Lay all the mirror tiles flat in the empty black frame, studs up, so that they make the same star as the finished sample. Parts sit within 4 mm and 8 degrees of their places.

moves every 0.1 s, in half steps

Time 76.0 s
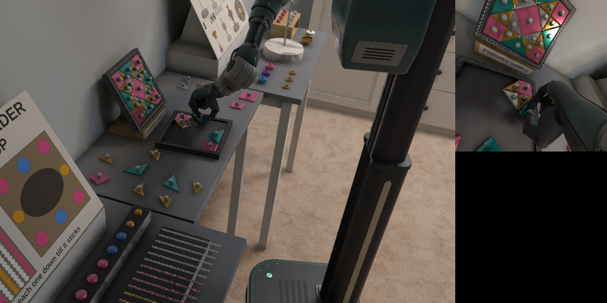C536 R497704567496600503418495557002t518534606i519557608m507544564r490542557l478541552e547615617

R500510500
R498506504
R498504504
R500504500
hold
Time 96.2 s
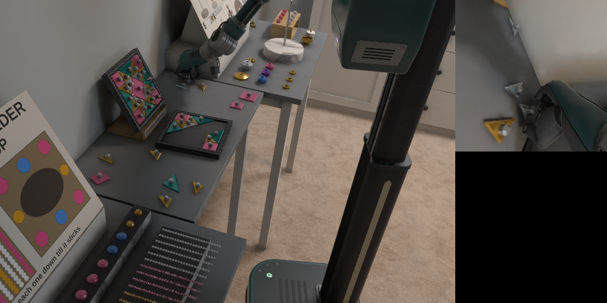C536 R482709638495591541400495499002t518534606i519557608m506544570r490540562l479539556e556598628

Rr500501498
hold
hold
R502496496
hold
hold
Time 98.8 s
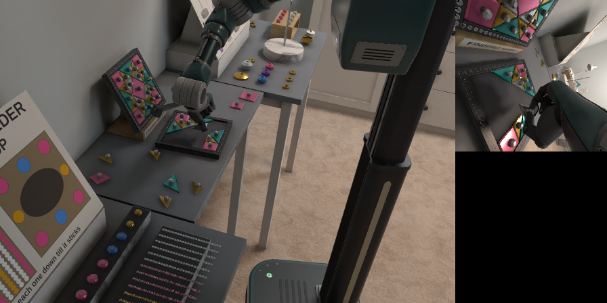C536 R499698544539591512480495598001t518534606i519557608m506544565r490542558l478541553e515617582

R503512479500510500500e486494476
R502508496t500503499r500501500
R501502498t500502499i500497498m500500501r500500501
Rm500500502l500500501
Rr500499502
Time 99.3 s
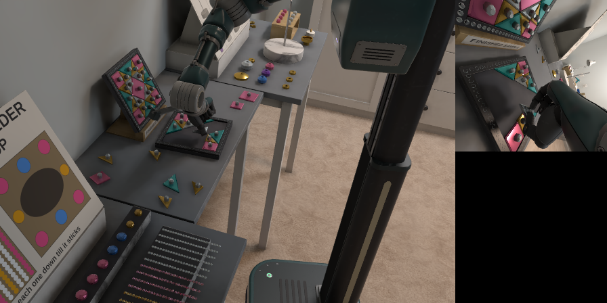C536 R499699543539591511483495598001t518534606i518557608m506544566r490542559l478541553e513617579

Rm500500502l501499502
hold
R501508498e497496497
R501522498500498500500e492494488
R501528498500496500500e491496485
R500524500e496502489
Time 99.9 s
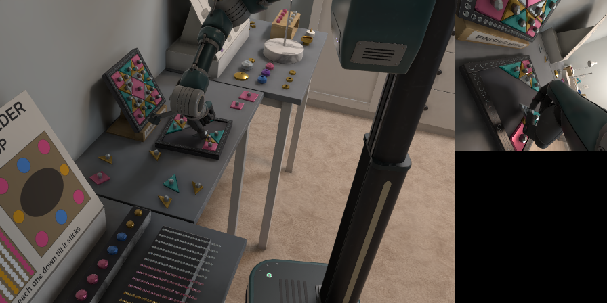C536 R499703543539591512481495598001t518534606i518557608m506544567r490541560l479540555e512616577

R501514498
R505508498
R505504498
R503504499
R501502498
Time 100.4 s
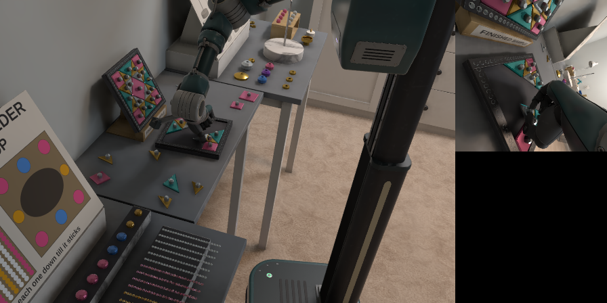C536 R499706543539591512481496598001t518534606i518557608m506544567r490541560l479540555e512617576

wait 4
R503500499
hold
hold
Rt500501500i500498500
R501498498t500500501i500500501
Rt500499500i500501500
Rt500498499i500502499
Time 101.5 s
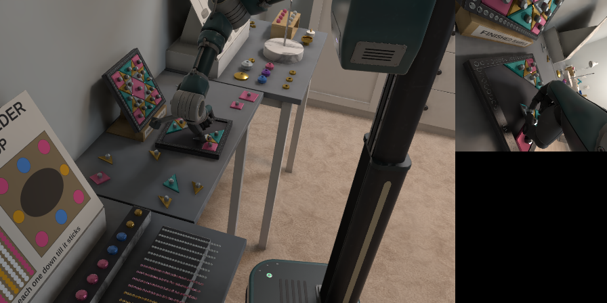C536 R499706543539591512481496598003t518533607i518558609m506544567r490541560l479540555e512617576

R503498499t500497500i500502499
R503492499t500497501i499503500
R501478498t500494500i499508500m500500502r500500502l500500502
R504464502500498500500t500496500r500499503l500499502
R514462522500492504500m500500505r500498503l500499503
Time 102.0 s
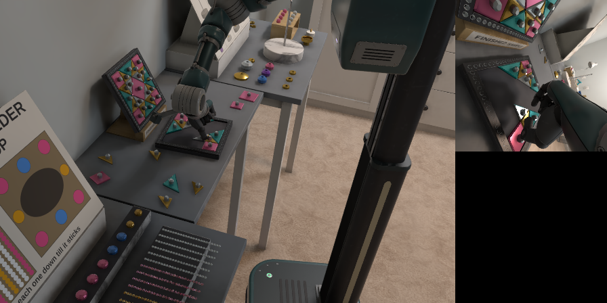C536 R500700544538592512480496598013t517526607i517566608m506544569r490540562l479539556e512615578

R528466550498482510500m500500505r500499503
R545474586496468518500l500500502e531454597
R558484611494458524500e552446619
R566492623489454526500r500501502l500500501e578444631
R566498623487454525500e616456639
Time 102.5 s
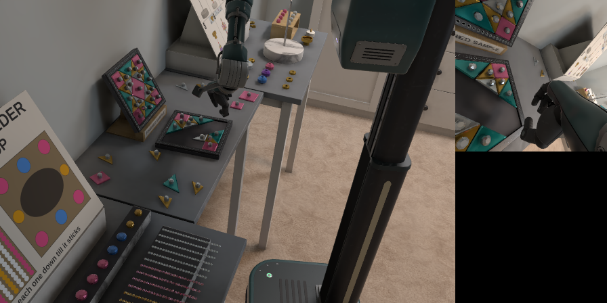C536 R512696570516598514450496586014t518526607i517567608m506544574r490540566l478539559e523604604

R567502621485454524500r500500501e647456633
R563506620486454522500
R555512603485460520500e668450590
R544522583486468516500e652464561
R528536552493480510500e587494525
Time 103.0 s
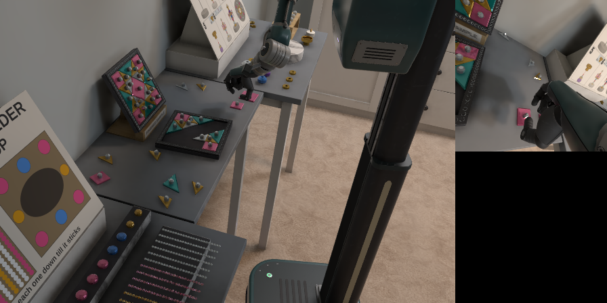C536 R525700597497600504424495564014t518526607i517567608m506544574r490540566l478539559e562593631

R509544524498490504500e525516502
R498532504
hold
hold
hold
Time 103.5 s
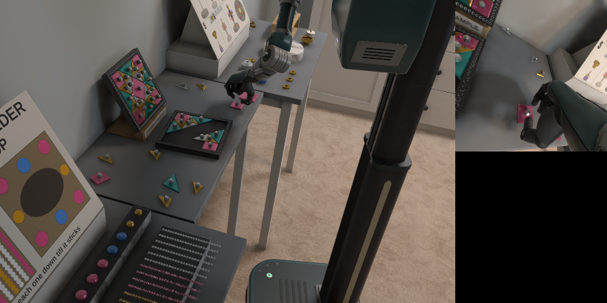C536 R525705598496600503422495562014t518526607i517567608m506544574r490540566l478539559e565595631

hold
hold
R500498500
hold
hold
R501500498
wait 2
R501512498t500505500i501495500
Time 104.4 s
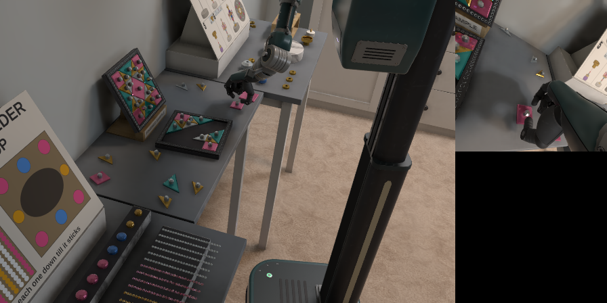C536 R525705599496600503422495563014t518526607i517567608m506544574r490540566l478539559e565595631

R499522497e502518496
R499520497i500495500e505516498
R502512501t500502500i500495500e507510499
Ri500495500
Rt500502500i501495500
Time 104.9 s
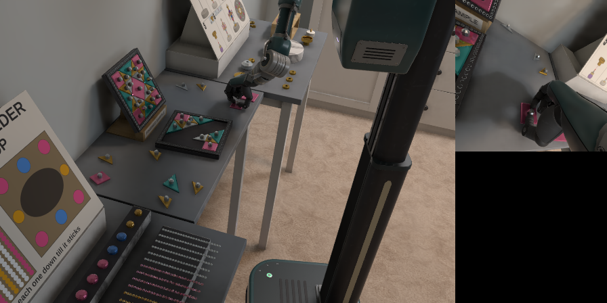C536 R525709599496600503422495562005t518532607i518559608m506544574r490540566l478539559e565599630

Rt500503500i501495500
Rt500504500i500499500
Rt500501498i500498498
Rt500502497i500496497m500500497r500500497l501501498
hold
Rt501503499m500500497r500500497l501501497
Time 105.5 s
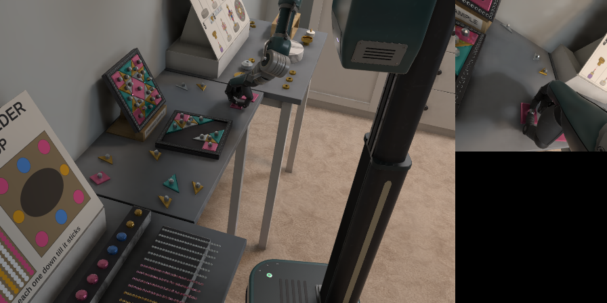C536 R525709599496600503422495563002t518534606i518557608m506544572r490540564l479540558e565598630

Ri501496498m500500497r500500497
Rm500500497r500500497l500500498
Rm500500497r500500497l500500498
hold
R502484496m500500497r500501498l500501498
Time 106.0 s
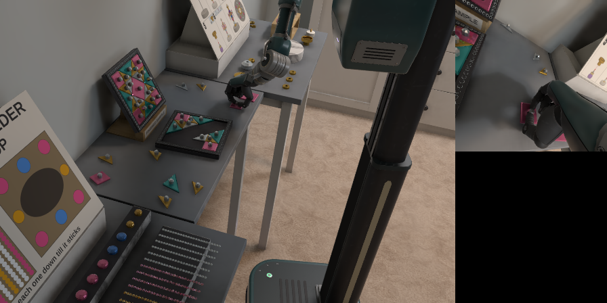C536 R525709599496600503422495563002t518534606i519557608m507544567r490540560l479540554e565599630

R502456496
R497440488
R490446467500498500500m500501499r500501499l500500499
R478462440500496500500
R464478412500494500500
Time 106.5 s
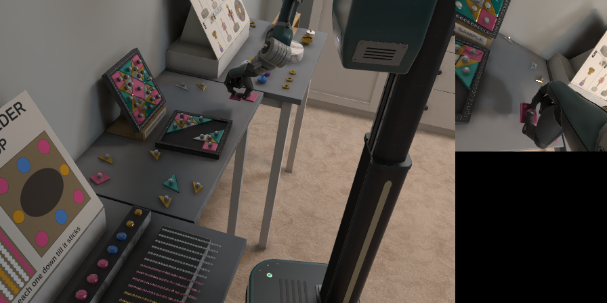C536 R523698592496600503421495562002t518534606i519557608m507545565r490541558l478541552e567595632

R457490396500494500500e422546470
R454500390500494500500e409552458
R458504398500494500500
R464508412500494500500
R479512438
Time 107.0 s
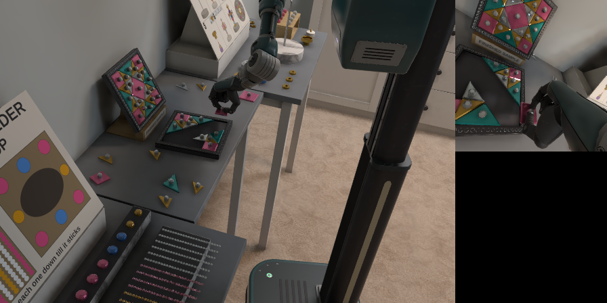C536 R511698566496600503418495557002t518534606i519557608m507545565r490542558l478541552e547608620

R491514470500498500500
R498512490
hold
hold
hold
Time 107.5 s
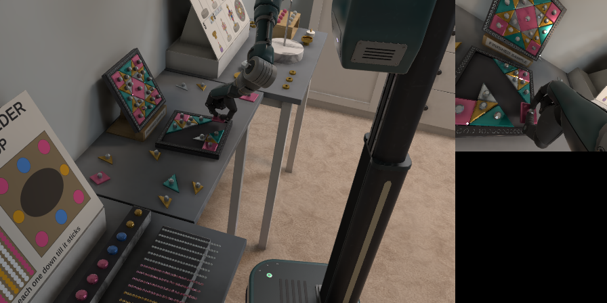C536 R510700563496600503418495557002t518534606i519557608m507545565r490542558l478541552e544611618

R501512498
R501524498
R503526497e493510490
R503520497
R504512502
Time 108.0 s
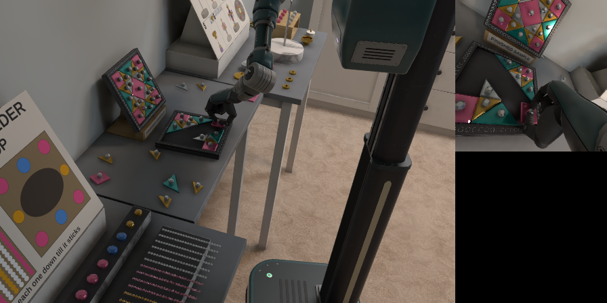C536 R510705562496600502418495557002t518534606i519557608m507545565r490542558l478541552e543613616

R507506503
R508504501
hold
R501502498
hold
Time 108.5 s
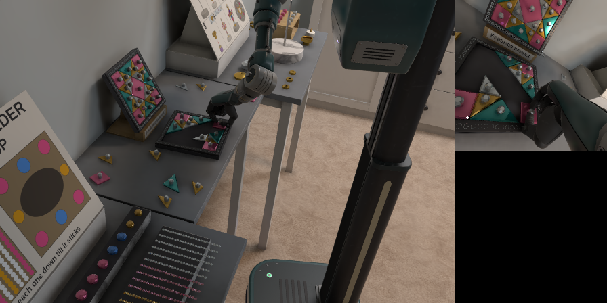C536 R511706563496600502418495557002t518534606i519557608m507545565r490542558l478541552e543614616

hold
hold
R501498498t499501499i500498499
R501496498t499500500i500499500
Rt500499500i500501500
R503496499t500498500i500502500
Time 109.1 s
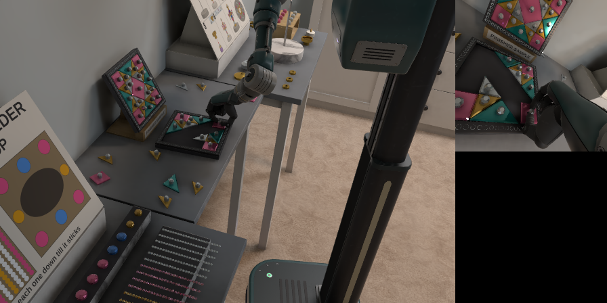C536 R511706563496600502418495557003t518533607i519558608m507545565r490542558l478541552e543614616

Rt501497500i500502500
R501492498t501497500i500503500
R502478496t500494500i499508499m500499504r500500502l500499502
R498464495502498501500t499496500m500499506r500498503l500499504
R484460482502492501500i499505500m500500506r500497504l500499503
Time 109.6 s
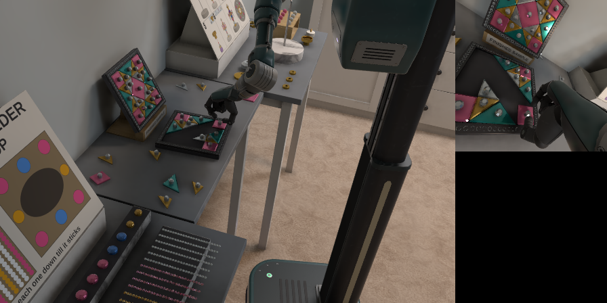C536 R510702563496600503417495556013t518527606i518565607m507544568r490541560l478540554e544612617

R464466462500484500500m500500505r500498503e475484493
R433474438500472500500m500500504l500500502e451486476
R411484419500464500500r500500502e439490464
R402490411500458500500e435492454
R400496410500458500500l501500502e437492450
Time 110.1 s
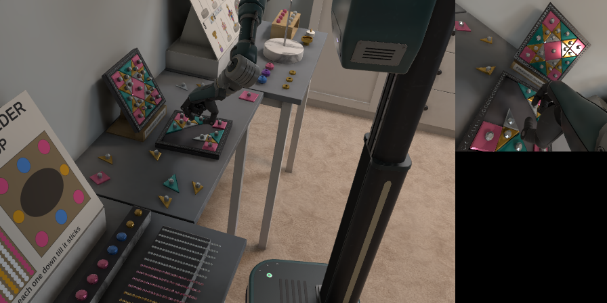C536 R492696547496600502406495533014t517527606i517567608m507544574r490539564l478540557e531610609

R402500411499458502500r500501502l501499502e439492445
R404506411499458502500r500501501l500500501e441492441
R417514422499464502500r500501501l500500501e451496443
R432522437500472500500
R462536463500482500500
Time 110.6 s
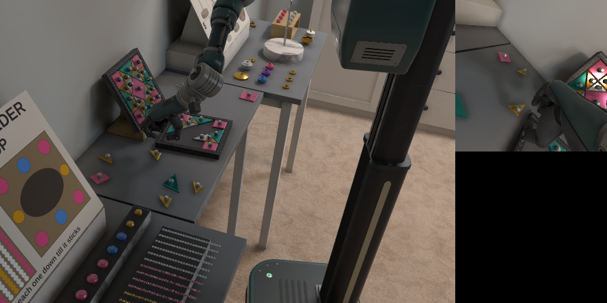C536 R468699526495600501400495500014t517527606i517567608m507544574r491540565l479539559e517609594

R487544485r500500501
R502532496
R503512499497500501500
hold
hold
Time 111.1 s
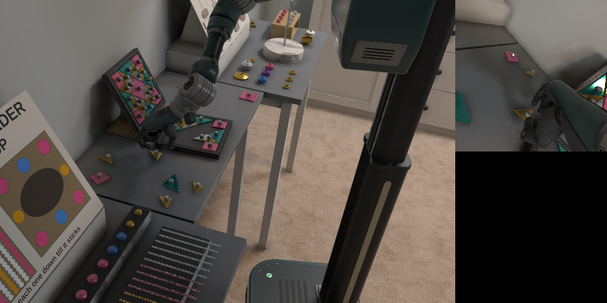C536 R467705524495600500400495496014t517527606i517567608m507544574r491540566l479539560e517612591

R502512501t500503500i500497500
R501522503t500505500i500495500
R502522501
R501512498t500503500i501495500
R501504498i501495500
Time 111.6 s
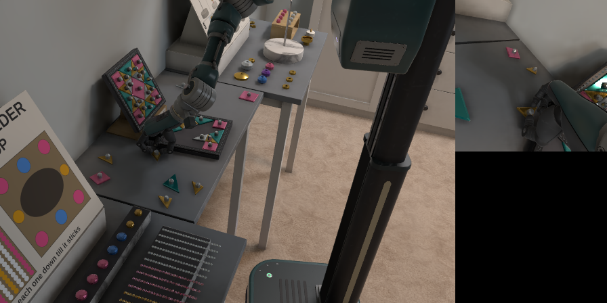C536 R466710524495600499400495496007t517531606i518562608m507544574r491540566l479539560e518615590

Rt500502500i501495500
Rt500502500i500495500
Rt500503500i500495500
Rt500500499i500499499
Rt501503498i501497497m500500498r500500498l500500498
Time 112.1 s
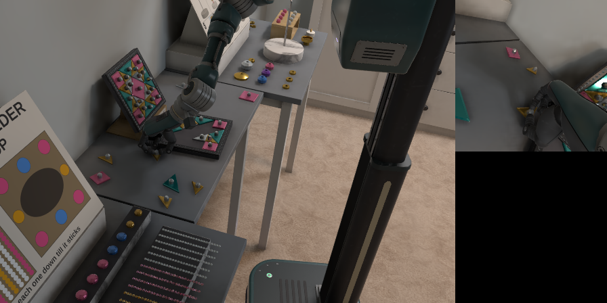C536 R466710524495600499400495496003t517533607i518557609m507544574r491540566l479539560e518615590

Rm500500497r500500497l501500497
Rt501504498i501496498m500500497
Rt500503499m500500497r500500497l501500497
Rm500500497r500500497
R503494499m500500497l500500498e494492499
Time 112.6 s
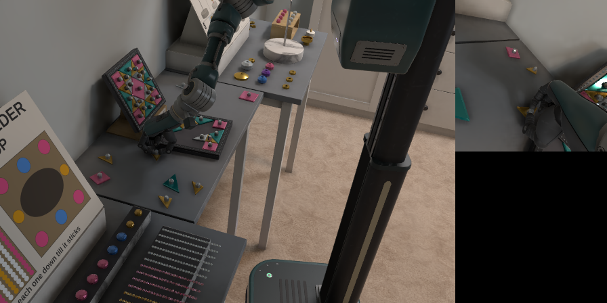C536 R466710524495600500400495496002t518534606i519557608m507544569r491540562l479539555e518615590

R503470499m500500497r499500497l500500498e492478508
R506444501e496468520
R526440509m500500497r500501498l500501498e507468534
R555454520e519474546
R590472538e540486559
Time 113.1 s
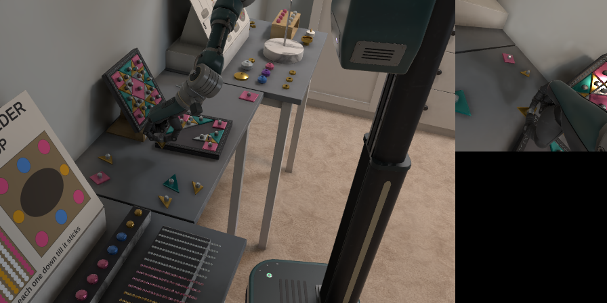C536 R472699527495600500400495496002t518534606i519557608m507544565r490540559l479540553e519608597

R614488548502498501500r499501499l500501499e556496566
R615502546e558504561
R595512538e550506546
R557518521r500502499
R523516508
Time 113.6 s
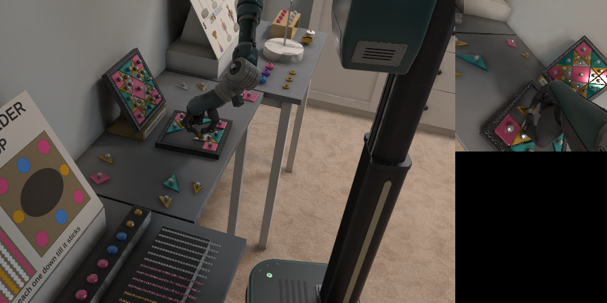C536 R496699537494600500400494495002t518534606i519557608m507544565r490541557l478541552e531609610

hold
R503504499
hold
hold
hold
hold
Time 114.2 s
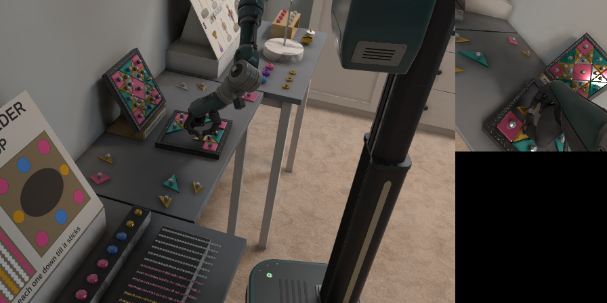C536 R496700538495600500400495495002t518534606i519557608m507544565r490543557l478541552e531610610

R502512496500496500500
R502524496500494500500
R502528496
R501520498500498500500
R501512498
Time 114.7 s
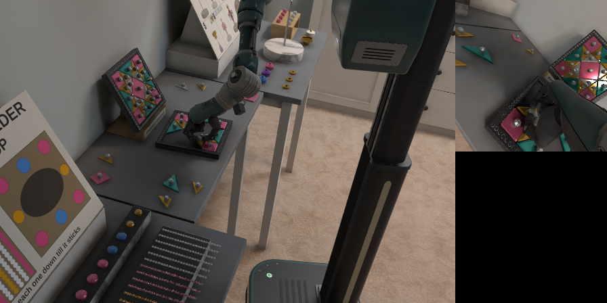C536 R496705537495600500400495492002t518534606i519557608m507544565r490543557l478541552e532612608

hold
R502504496
hold
R501502498
hold
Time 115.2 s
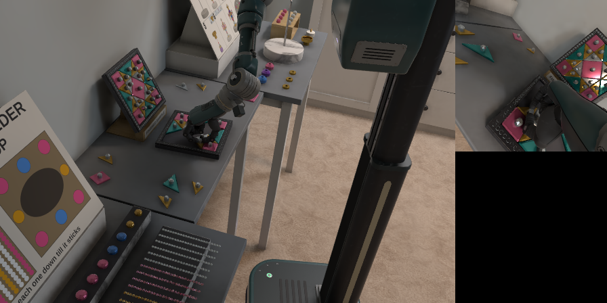C536 R496707537495600500400495492002t518534606i519557608m507544565r490543557l478541552e532613608

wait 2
Rt500501499i500498499
R503496499t500500499i500499500
Rt500499500i500501500
Rt500498500i500502500
R502496496t500497500i500502499
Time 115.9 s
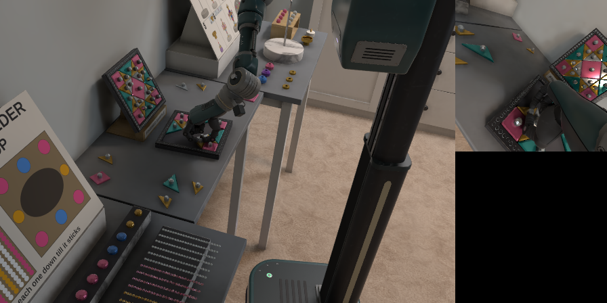C536 R496706538495600500400495492004t518533606i519559608m507544565r490543557l478541552e532612608

R502492496t500497500i500503500
R501478498t499494500i499508500m500499504r500499502l500499502
R500464496t500496500m500500506r500500504l500500503e496478509
R495460476500498500500m500500506r500498506l500499503e484480497
R490466454500496500500m500500505r500500504e472492479
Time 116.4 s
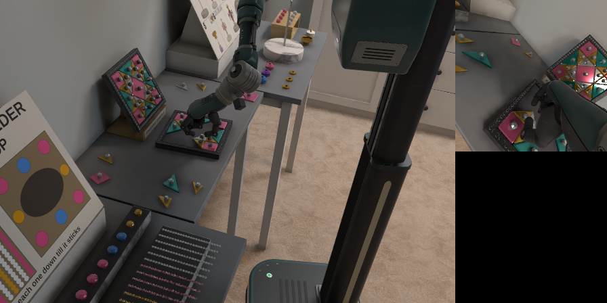C536 R496700536495600500400495492014t518527606i518567608m507544570r490542561l478541555e530609609

R479476423500492500500r500500502l501498504e455504454
R471482402500490500500m499500502r500500502e444512434
R468488390500490500500t499500501e442516420
R469494388502490501500m500500501l500500502e448516416
R469498388500488500500r500499501e454516412
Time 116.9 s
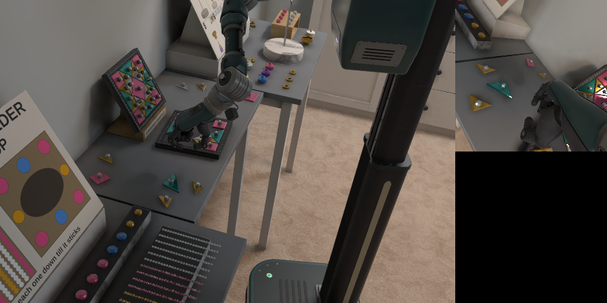C536 R488696511495600499401495484014t517526607i518567608m506543574r490541564l479539559e517612591

R468500390500488500500r500499501e459514410
R468504390500490500500r500499501e466514408
R470506390499490502500r500500501e474514405
R475514404499490502500e483514416
R477520422499492502500e490516428
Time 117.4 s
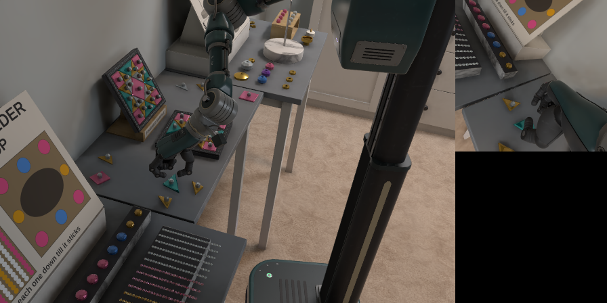C536 R480698483495600499404495474014t517527607i518567608m506543574r490540566l479539560e509616567

R487534455e501522452
R497542481
R503532497500500500500
hold
hold
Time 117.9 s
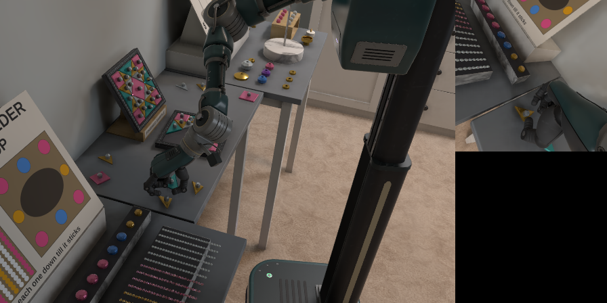C536 R478705477495600499404495472014t517527607i518567608m506543574r490540566l479539560e510621560

hold
R499514497t500505500i500495500
R499524497
R501522498i500495500
R501512498i501495500
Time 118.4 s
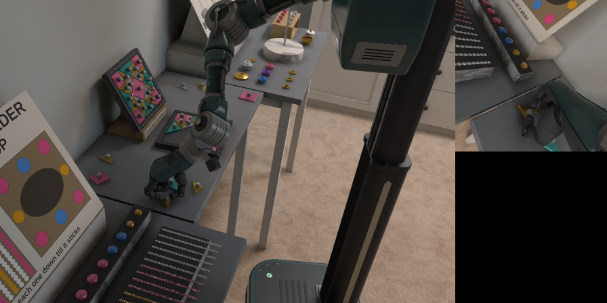C536 R478709477495600499404495472006t517531607i518562608m506543574r490540566l479539560e511623559

Rt501501500i501495500
Rt501502500i501495500
Rt500503500i500495500
Rt500504499i500500499
Rt500501498i500498498
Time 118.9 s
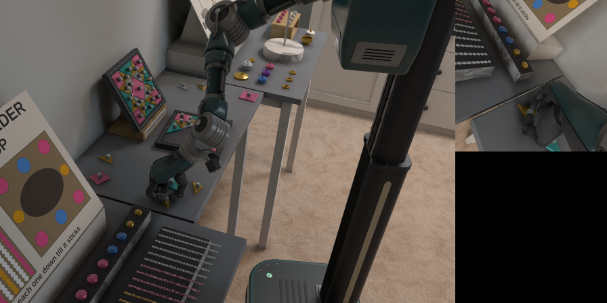C536 R478709477495600499404495472002t518534607i518558608m506543574r490540566l479539560e511623559

Rt500502497i501496497m500500497r500500497l501500497
hold
Rt501503499m500500497r500500497
Rm500500497r500500497l500500497
Rm500500497
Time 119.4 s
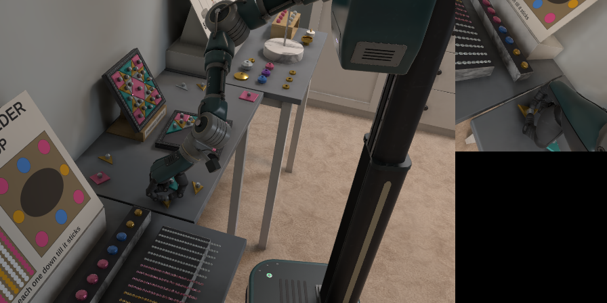C536 R478709477495600499404495472001t518534606i519557607m507543570r490540562l479539556e511623559

R503496499i501496499m500500497r500500497
R503472499t500502499m500500497r500500497l500501498e490482507
R503446503500502500500e485468515
R509442524500514500500i500496498m500501498r500501498e490472528
R517454551500528500500e499488541
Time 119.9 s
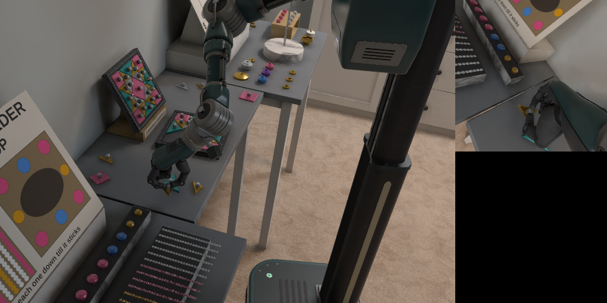C536 R479700480495600499402495479002t518534606i519557608m507544566r490541558l479540553e509618562

R528468585500546500500m500501498r500501499l500501499e514504557
R535480614500562500500e526514566
R542490628501570498500e535518570
R543496630503572499500e540520568
R541496630503574499500e543520565
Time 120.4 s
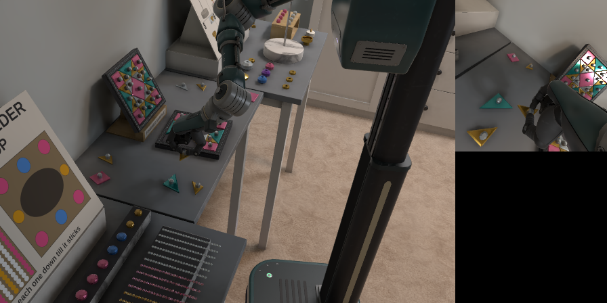C536 R488695511495600501407495535002t518534606i518557608m507545564r490541558l478541552e516621579

R541500630503574499500e547518567
R543504630503572499500e551514568
R543506630503572499500e555508568
R541508630502574501500e558504567
R540510627500572500500e559500563
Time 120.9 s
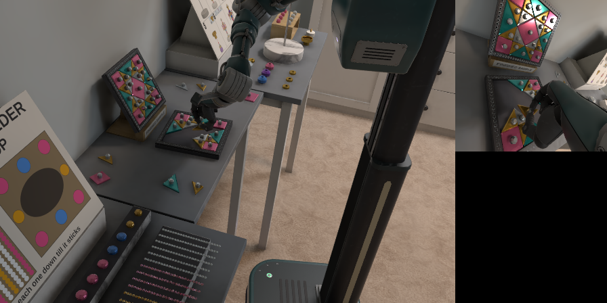C536 R498696546497600503448495585002t518534606i518557608m507545564r490541558l478541552e529624597

R536512612501562498500e552496556
R528512589501550498500e542494543
R517514551503530499500
R509514519503514499500
R502508501
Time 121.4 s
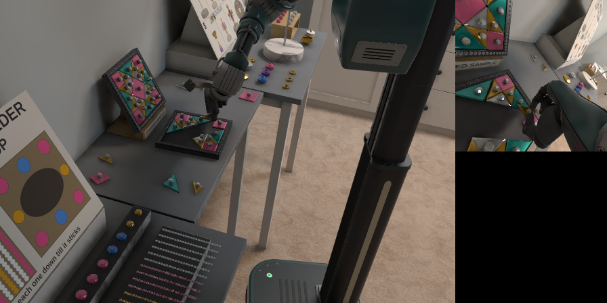C536 R503700562499600505477495597002t518534606i518557608m507545564r490541558l478541552e539624606

hold
hold
hold
R503514499
R503526497500502500500
R502528496
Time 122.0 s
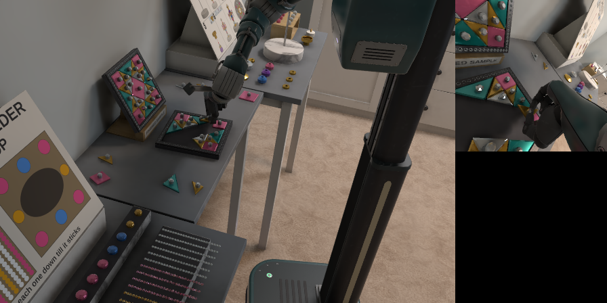C536 R503703562499600505477495597002t518534606i518557608m507545564r490541558l478541552e539625605

R501518498
R502512501
hold
R503504499
hold
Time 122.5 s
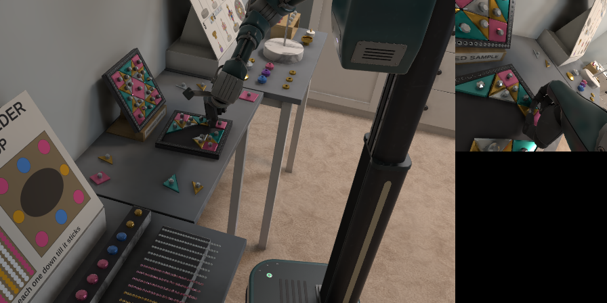C536 R503706562499600505477495597002t518534606i518557608m507545564r490541558l478541552e539627604

R503502499
hold
hold
hold
R501498498t500501500i501498499
R501496498t501500500i500499500
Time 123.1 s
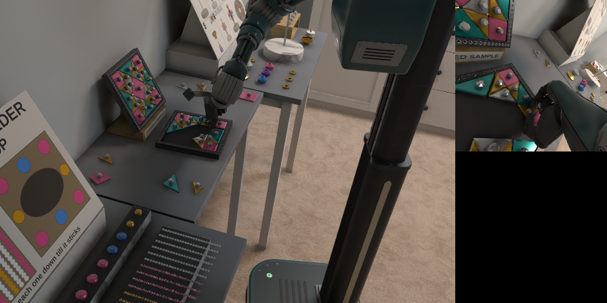C536 R503706563499600505477495597002t518534606i519557608m507545564r490541558l478541552e539627604

Rt500499500i500501500
Rt500498500i500502500
R503496497t500497499i500502499
R503492497t500497500i500503500
R501478498t499493501i498508500m500499504r500500502l500499502
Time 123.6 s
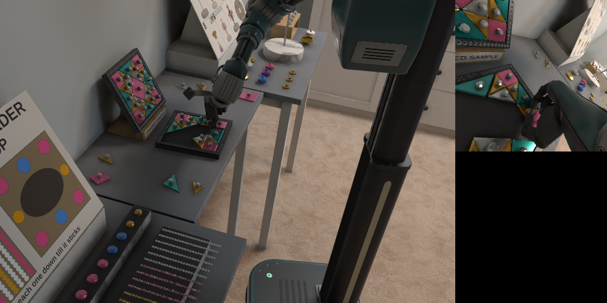C536 R504705562499600505477495597007t518530606i519560608m507545564r490541558l478541552e539626604

R500464496499498502500t499496500i499507500m500499507r500499504l500499504
R496462485500488500500m500499507l500499503e489480506
R492468468500474500500m500500505
R483476444500456500500m500500503r500500502l500500502
R479484429500442500500m500500502l500500503
